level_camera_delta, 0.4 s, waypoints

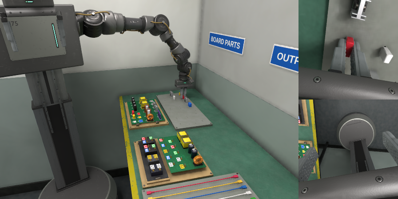R -309 77 556, 0 100 0, -87 0 -50, 110. L 218 542 1220, 0 100 0, -98 0 -19, 10. Base. Camera 564, -1 42 91, 100 3 0

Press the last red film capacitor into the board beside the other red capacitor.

R500500500 L484454488500500500490 B500500500
